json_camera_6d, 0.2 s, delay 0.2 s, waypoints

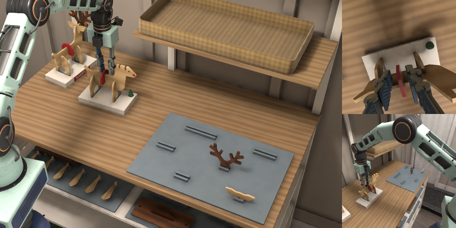R -241 -168 1882, -1 75 66, 92 27 -30, 28. Base. Camera 2085, 0 -75 -67
{"arm": {"position": [-0.241, -0.168, 1.882], "rotation": [0.402, -0.606, 0.686, 0.916, 0.271, -0.297], "gripper": 0.028}, "base": [0.000, 0.000, 0.000]}

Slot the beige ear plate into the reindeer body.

{"arm": {"position": [-0.244, -0.211, 1.838], "rotation": [0.410, -0.605, 0.683, 0.912, 0.281, -0.298], "gripper": 0.028}, "base": [0.000, 0.000, 0.000]}
